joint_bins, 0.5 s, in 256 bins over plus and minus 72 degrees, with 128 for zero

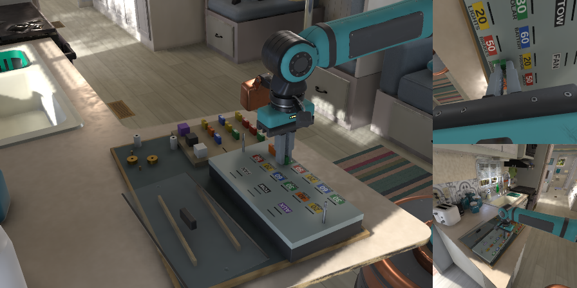R joints 25 5 92 0 83 84, 645 -272 73, 0 0 -100, 95 -32 0, 7. Camera 1342 208 608, -61 -60 -51, -69 73 -3

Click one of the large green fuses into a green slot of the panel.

128 128 128 128 128 128 49
